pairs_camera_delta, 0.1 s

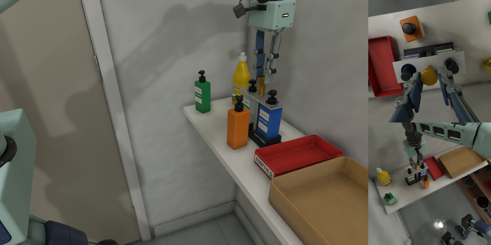R 220 -133 649, 6 86 50, -41 -43 80, 28. Camera 421, -6 -86 -50

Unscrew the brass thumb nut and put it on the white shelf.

position x=-4 y=-13 z=-8 rotation rx=+0.1 ry=+0.9 rz=+0.5 grip=-28
